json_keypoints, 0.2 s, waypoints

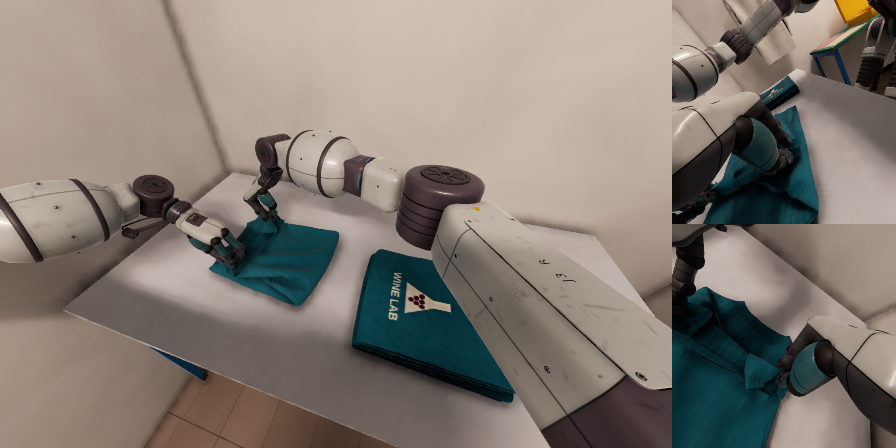R 770 324 47, -4 -24 -97, 15 96 -24, 0, tips 21 45 153, 31 62 155, 7 61 153. L 566 356 60, -6 -35 -94, 14 92 -35, 0, tips 21 -43 153, 31 -62 155, 4 -62 154. Base. Head 9 43. Camera 228 12 561, 72 11 -68, 15 -99 0
{"right": {"points": [774.8, 352.4, 163.6, 768.8, 314.6, 49.5, 771.7, 333.8, 44.7], "thumb": [20.6, 45.3, 152.9], "index": [30.6, 62.0, 154.8], "middle": [7.2, 60.8, 153.0]}, "left": {"points": [573.0, 397.4, 172.0, 567.1, 364.9, 56.2, 564.3, 346.4, 63.3], "thumb": [21.5, -43.0, 153.2], "index": [30.6, -62.1, 154.8], "middle": [4.4, -61.8, 153.6]}, "base": [0.0, 0.0, 0.000], "head": [0.149, 0.750]}

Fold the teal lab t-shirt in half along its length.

{"right": {"points": [774.6, 350.4, 162.0, 768.9, 316.1, 46.7, 771.8, 335.4, 42.5], "thumb": [26.1, 80.1, 137.7], "index": [27.8, 37.0, 143.0], "middle": [6.9, 53.3, 148.3]}, "left": {"points": [572.8, 397.4, 170.7, 567.0, 365.6, 54.7, 564.1, 347.1, 61.7], "thumb": [25.4, -79.3, 137.4], "index": [27.9, -37.8, 143.0], "middle": [6.4, -51.9, 148.6]}, "head": [0.148, 0.751]}
